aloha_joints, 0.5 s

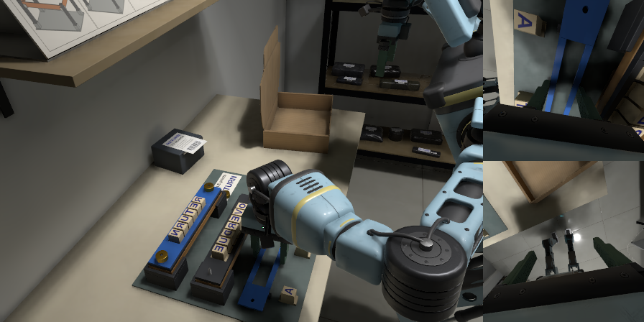R joints 151 34 -81 120 -55 99 -89, 348 -111 276, 0 0 -100, 0 -100 0, 110. L joints 121 83 -95 112 88 -84 -52, 428 459 27, 1 0 -100, 99 17 1, 51. Torso joints 340. Base. Camera 173 972 694, 43 -69 -58, -87 -49 -4
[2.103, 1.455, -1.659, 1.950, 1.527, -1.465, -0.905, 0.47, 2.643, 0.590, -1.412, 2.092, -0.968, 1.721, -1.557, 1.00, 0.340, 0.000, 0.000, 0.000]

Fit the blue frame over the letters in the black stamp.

[2.293, 1.414, -1.665, 1.892, 1.618, -1.625, -0.925, 0.40, 2.642, 0.590, -1.413, 2.091, -0.968, 1.722, -1.557, 1.00, 0.340, 0.000, 0.000, 0.000]
